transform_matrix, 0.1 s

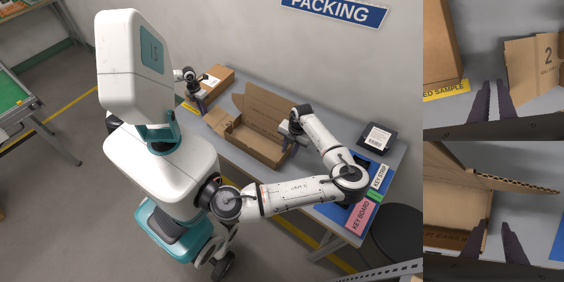R 474 -246 95, 0 1 -100, -4 -100 -1, 34. L 479 257 31, -1 -24 -97, -4 -97 24, 15. Base. Camera -110 -385 976, 40 43 -81, 62 -78 -10
right matrix: 0.999 -0.035 0.002 0.474 -0.035 -0.999 0.010 -0.246 0.002 -0.010 -1.000 0.095; gripper: 0.034
left matrix: 0.999 -0.041 -0.009 0.479 -0.042 -0.970 -0.239 0.257 0.001 0.239 -0.971 0.031; gripper: 0.015
base: 0.000 0.000 0.000

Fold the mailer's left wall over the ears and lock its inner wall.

right matrix: 0.999 -0.037 0.002 0.475 -0.037 -0.999 -0.003 -0.248 0.002 0.003 -1.000 0.083
left matrix: 0.999 -0.040 -0.011 0.481 -0.042 -0.970 -0.238 0.257 -0.001 0.239 -0.971 0.029
